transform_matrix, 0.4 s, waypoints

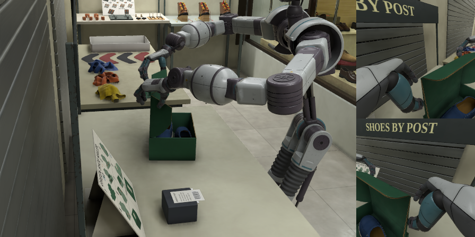R 689 -198 296, 8 47 -88, 93 27 23, 52, tips 22 22 153, 30 94 154, 6 94 154. L 695 160 297, 8 -47 -88, -93 29 -24, 52, tips 22 -22 153, 30 -94 155, 6 -94 154. Base. Camera 693 1938 945, -6 -92 -38, -100 5 3
right matrix: -0.347 0.935 0.080 0.689 0.838 0.270 0.475 -0.198 0.422 0.231 -0.876 0.296; gripper: 0.052; thumb: 0.022 0.022 0.153; index: 0.030 0.094 0.154; middle: 0.006 0.094 0.154
left matrix: -0.370 -0.926 0.078 0.695 -0.831 0.292 -0.473 0.160 0.415 -0.240 -0.877 0.297; gripper: 0.052; thumb: 0.022 -0.022 0.153; index: 0.030 -0.094 0.155; middle: 0.006 -0.094 0.154
base: 0.000 0.000 0.000

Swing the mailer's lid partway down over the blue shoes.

right matrix: -0.394 0.901 0.184 0.656 0.839 0.271 0.473 -0.170 0.376 0.340 -0.862 0.286; middle: 0.006 0.093 0.154
left matrix: -0.412 -0.895 0.172 0.661 -0.832 0.293 -0.471 0.132 0.371 -0.337 -0.865 0.287
